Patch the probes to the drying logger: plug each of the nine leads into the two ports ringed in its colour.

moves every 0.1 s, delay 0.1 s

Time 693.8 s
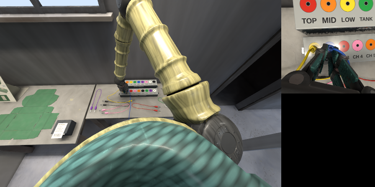C554 R462695393509596525595500468013e491524370 E470554

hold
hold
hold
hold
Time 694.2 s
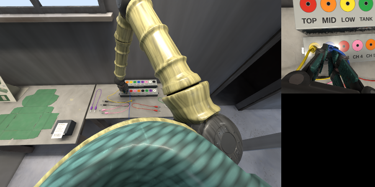C554 R462695393509596525595500468013e491524370 E470554

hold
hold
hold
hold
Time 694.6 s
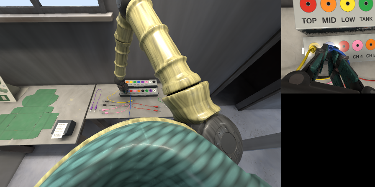C554 R462695393509596525595500468013e491524370 E470554

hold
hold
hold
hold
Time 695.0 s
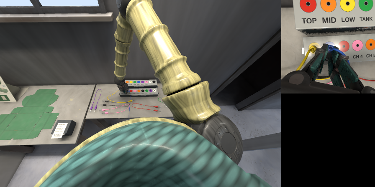C554 R462695393509596525595500468013e491524370 E470554

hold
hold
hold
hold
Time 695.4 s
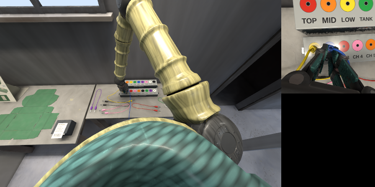C554 R462695393509596525595500468013e491524370 E470554

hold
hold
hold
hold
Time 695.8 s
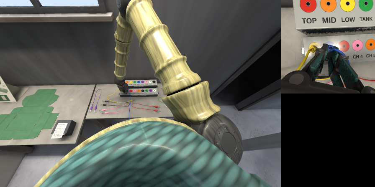C554 R462695393509596525595500468013e491524370 E470554

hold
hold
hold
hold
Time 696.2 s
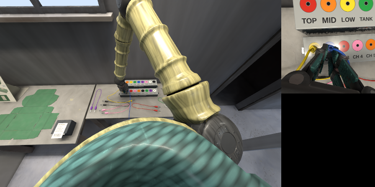C554 R462695393509596525595500468013e491524370 E470554

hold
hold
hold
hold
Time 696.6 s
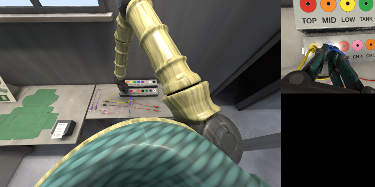C554 R462695393509596525595500468013e491524370 E470554

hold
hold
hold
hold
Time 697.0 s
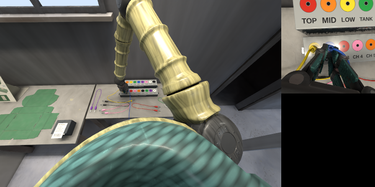C554 R462695393509596525595500468013e491524370 E470554

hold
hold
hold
R501506500
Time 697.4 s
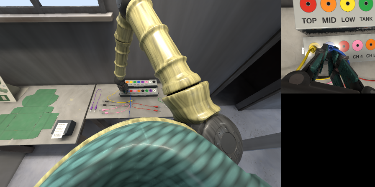C554 R462695393509596525595500468013e491524370 E470554

R501501500497500501510
R501500499
R501500499
hold
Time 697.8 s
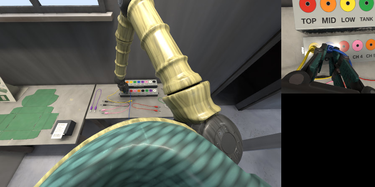C554 R462694392508597523595500468023e493523370 E470554

R500499498
R497499490
R494497481
R492496477e485494489
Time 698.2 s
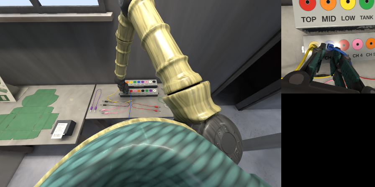C554 R462694391508597523595500468023e493523369 E470554

R492495479e487494490
R495493485e494493493
R499489493500500499500e501490495
R506487494496496497500e508488498
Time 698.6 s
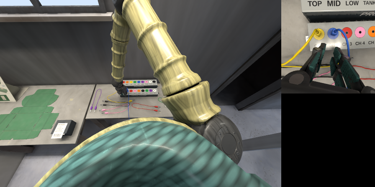C554 R459692383508597523595500468023e489520366 E470554

R512486491492492496540
R518488488490489494540
R523492486489487493540
R526494487488486493534
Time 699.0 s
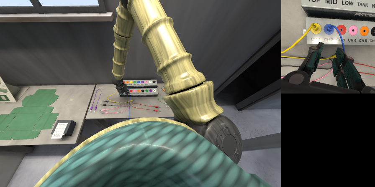C554 R464686379512598515597492479047e496515367 E470554

R526494487488486493500
R527495487488487492500
R526496486488487492500
R526498487488486492500
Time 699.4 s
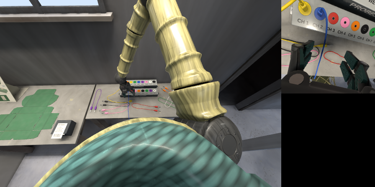C554 R475683373521598501598479502080e514517375 E470554

R526498488488486493500
R526499488488487493500e519510508
R525499488488487492500
R524499488488487492500
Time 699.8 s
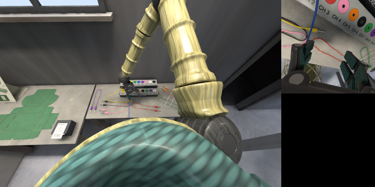C554 R486682367532594489592472526080e525522379 E470554

R524499489489487492500
R525500489489487492500
R525500489488487493500
R525500489488487493500e500509503
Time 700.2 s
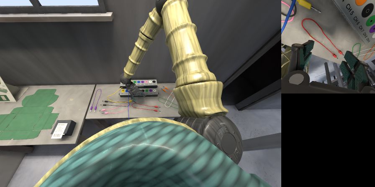C554 R497682362545587481581468549080e530526382 E470554

R525501489489487492500e495509503
R523501489489486492500e496512504
R523501489488486492500e494512504
R524502489488487492500e492512503
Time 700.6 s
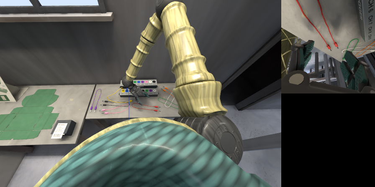C554 R508682358559578477566471570080e530531384 E470554

R524503489489487493500e492513503
R523504489489487493500e490513503
R523504489489487492500
R523505489488486492500
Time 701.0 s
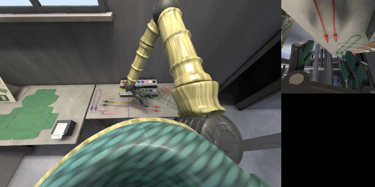C554 R519683353571567477548479585080e527536385 E470554

R521506490489486493500
R522508490489487493500
R521509490489487493500
R517511491491489494500
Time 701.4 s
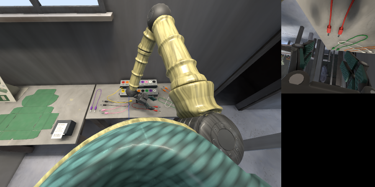C554 R529686349582554482527491596080e521544386 E470554

R511512494494492495500
R505508497497496497500
hold
hold
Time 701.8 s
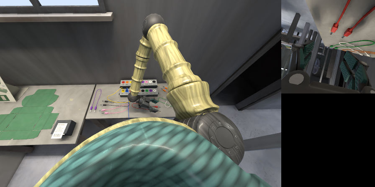C554 R534690346587547487515500599080e516552387 E470554

hold
R500500500
hold
hold
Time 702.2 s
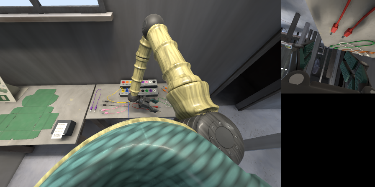C554 R534690346587547487515500599080e515552387 E470554

hold
hold
hold
hold
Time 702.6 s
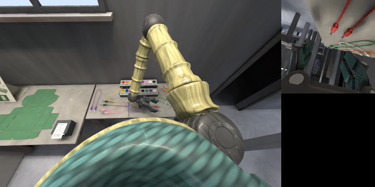C554 R534691346587547487515500599080e516552387 E470554

hold
hold
hold
hold
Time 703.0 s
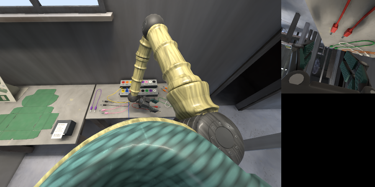C554 R534691346587547487515500599080e516552387 E470554

hold
hold
hold
hold
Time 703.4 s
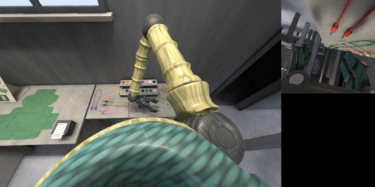C554 R534691346587547487515500599080e516552387 E470554

hold
hold
R500510500500501500460
R500520500499502500460
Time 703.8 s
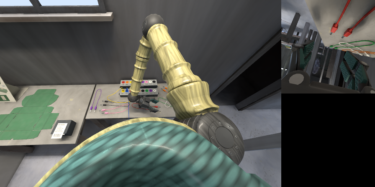C554 R534691346587547487515500599080e516552387 E470554

R500527500499503500460
R499528500500503500460e495526502
R499523499500502500482e494520501
R499514499
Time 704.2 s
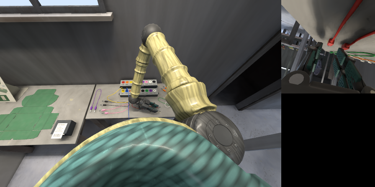C554 R534702346587546483519500598037e514562388 E470554

R500508499
R500505500
hold
hold
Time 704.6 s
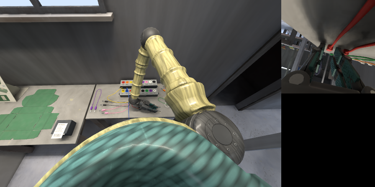C554 R534705346587546483519500598027e513566389 E470554

R501503500501500501490
R501503500501500501490
R501503500500500501490
R501503502500500501491
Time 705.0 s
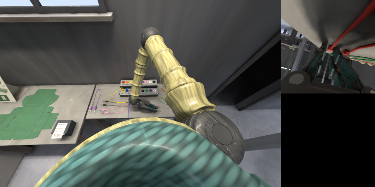C554 R534705346587546483519501598018e513566389 E470554

R501503501501500501491
R500503500501500501493
R500503500500500500493
R500503500500500501493
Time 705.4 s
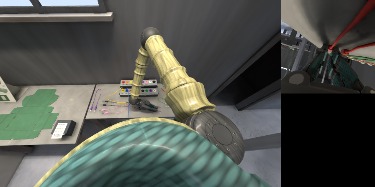C554 R534705346587546483519500598013e513566389 E470554

R499496501501501502500
R497483503503502504500
R493473505506504507500
R488471507509506511500
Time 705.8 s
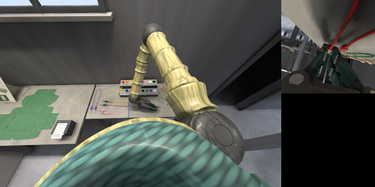C554 R533701347585550483521498598013e516562388 E470554

R485474510510508512500
R483477513510509513500
R481481514510508513500e525463494
R480483514510508513500
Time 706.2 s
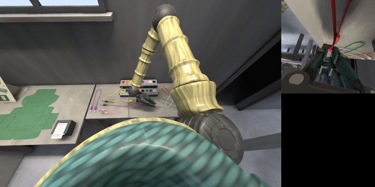C554 R526690352571568482534489593013e528543387 E470554

R479484514511508512500
R478486515511508513500
R478488515511508513500
R478489515510508513500
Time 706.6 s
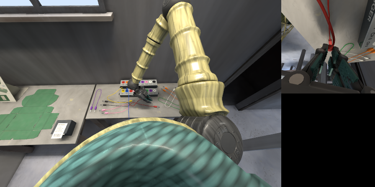C554 R517684358555582487548482586013e538530384 E470554

R477490515510508513500
R477491515511508513500
R477491516511507513500
R477491516511507513500
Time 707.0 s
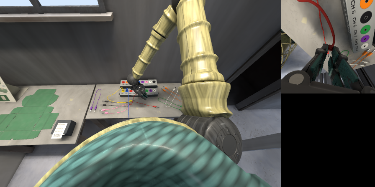C554 R507679365537593496561479576013e546523381 E470554

R477492516511508514500
R477493516511508514500
R477494517510508513500
R477495518510508513500
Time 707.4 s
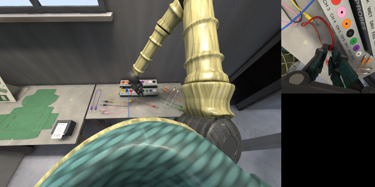C554 R497676373518598508574481565013e551519379 E470554

R477497519511508513500
R478498519511508513500
R478500520511508514500
R478503521511507514500e520526508
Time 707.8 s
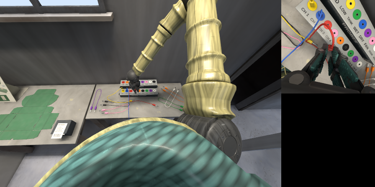C554 R487675381502598522584487552013e555520379 E470554

R480508521511507513500e522534511
R481512521511508513500
R484516518511507512500
R489519511508505509500
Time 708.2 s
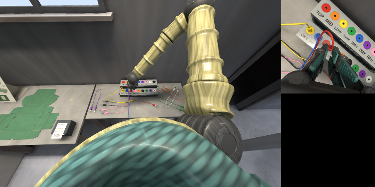C554 R478679390487592538591496541013e563532383 E470554

R495516506505503506500
hold
R500502499
hold
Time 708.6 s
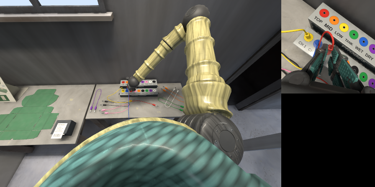C554 R476684392482588544593501537013e566544386 E470554

hold
R500500500
hold
R500500500
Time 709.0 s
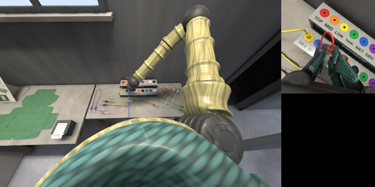C554 R476684392482588544593500537013e566544386 E470554

hold
hold
R500506500501500499500
R500512501
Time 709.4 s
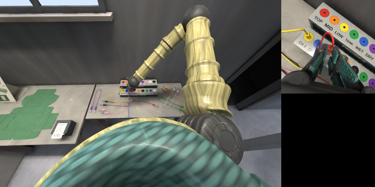C554 R476684393482588544593500537013e566544387 E470554

R499514501500500499500
R499512501e496510503
R500507500e500507502
Re500504500
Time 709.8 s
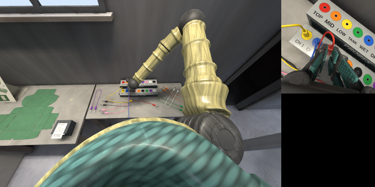C554 R476690393483588544593499537013e563548388 E470554

hold
hold
hold
hold
R500501500494500497500
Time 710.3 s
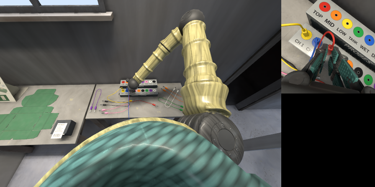C554 R476690393483588544593499537013e563548388 E470554

R500501500488500494500
R500501499485500493500e477474497
R500502499485501494500
R500508500490501496500
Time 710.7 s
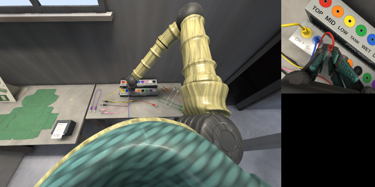C554 R476690393489594532593498538014e557541387 E470554

R500514500496500498500
R501521500
R501521500
R500514500
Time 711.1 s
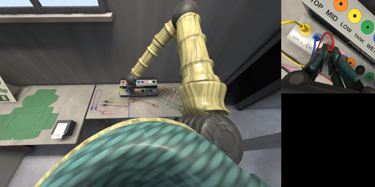C554 R476694393491597524593499537013e552541388 E470554

hold
hold
R500506500
R500501500497500499510
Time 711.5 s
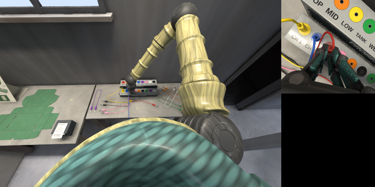C554 R476695394491596525593499537013e551542388 E470554

hold
R500501500
hold
R501498498
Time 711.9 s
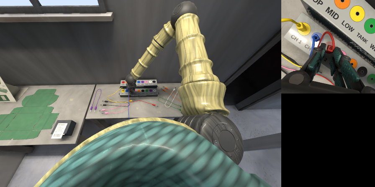C554 R476695393492597523593499537023e551541387 E470554

R504496490
R507493482e511498498
R506485484e515492497
R504477489e512483494
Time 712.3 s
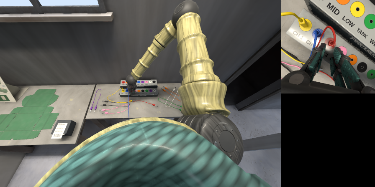C554 R478693389492597523593499537023e553540387 E470554

R502473493
R500474493500500500500
R496478494497504502500
R492485493493508504540
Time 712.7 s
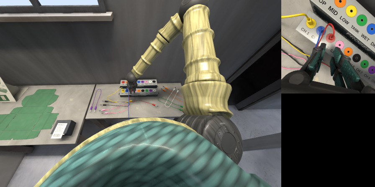C554 R479682385492597523593499537023e558531384 E470554

R486490492491511506540
R481492491490513507540e508505501
R479494490490513507534e507507502
R479495490490513507500e506509503
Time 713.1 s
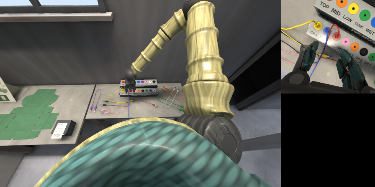C554 R473677382487598513597510521066e561530383 E470554

R479497491489513507500
R478498492489513508500
R479499492490513508500
R479498491490513508500
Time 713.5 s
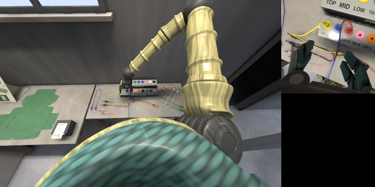C554 R464676378478598501598522499080e562535384 E470554

R479499492490513507500
R479500492490513507500
R479500492489513508500
R479501492489513508500
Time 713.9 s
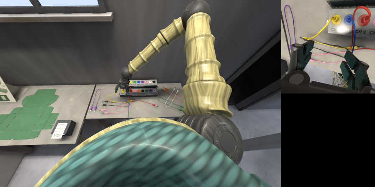C554 R455676375467594493592530476080e563540386 E470554

R480501493490513508500
R480502493490513507500
R480501493490513508500
R480502492490513508500
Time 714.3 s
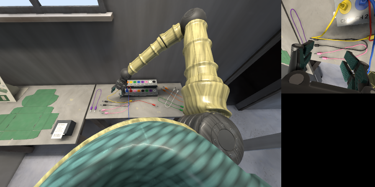C554 R446676372455588486581534453080e564547388 E470554

R480503493490513508500
R481504493490513507500
R481504494490513507500e499520503
R481504493490513508500e508534503
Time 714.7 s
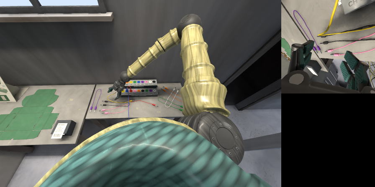C554 R437677369443580484566534433080e562553389 E470554

R482504493490513508500e515544502
R483505494490513508500
R483506494490513508500
R483505495490513508500e522558495
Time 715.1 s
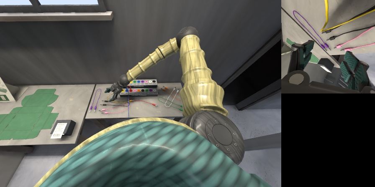C554 R429679366431571484548528417080e567569390 E470554

R484506495491513507500e517557492
R484507495491512507500e516560489
R485509496491512507500e516562486
R486508496491513508500e513559484
